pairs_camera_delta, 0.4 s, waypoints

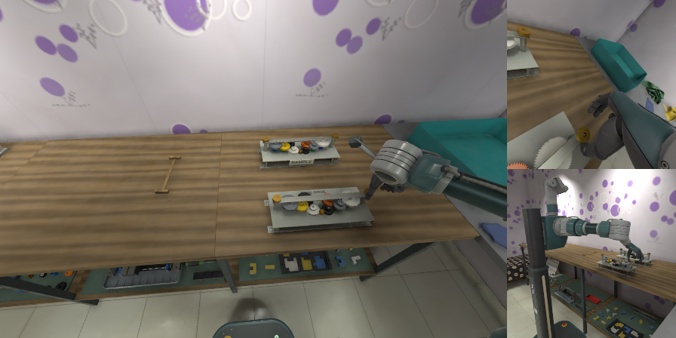R 376 64 586, 0 67 75, 85 -40 35, 55, tips 9 10 124, 24 81 125, 6 80 125, -10 41 66, -21 39 59. Base. Camera 589, 0 -67 -74

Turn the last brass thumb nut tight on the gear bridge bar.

position x=-1 y=-14 z=+13 rotation rx=-0.1 ry=+0.0 rz=+0.1 grip=-8 thumb thumb_x=+7 thumb_y=+0 thumb_z=+1 index index_x=+0 index_y=+0 index_z=+0 middle middle_x=+0 middle_y=+0 middle_z=+0 ring ring_x=+0 ring_y=+0 ring_z=-1 little little_x=+0 little_y=+0 little_z=+0
